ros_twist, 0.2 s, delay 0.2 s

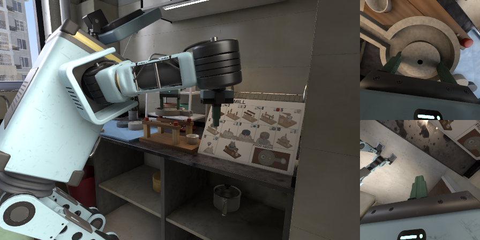R 434 -354 200, 1 -1 -100, 85 -52 1, 0. L 568 117 181, 0 0 -100, -61 79 0, 85. Base. Camera -155 -873 363, 62 76 -19, 78 -63 1

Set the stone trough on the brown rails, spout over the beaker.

right_twist: {linear: {x: 0.000, y: 0.000, z: 0.000}, angular: {x: 0.00, y: 0.00, z: 0.00}}
right_gripper: {position: 0.000}
left_twist: {linear: {x: -0.075, y: -0.054, z: -0.028}, angular: {x: -0.02, y: 0.02, z: 0.01}}
left_gripper: {position: 0.075}
cmd_vel: {linear: {x: 0.000, y: 0.000}, angular: {z: 0.00}}
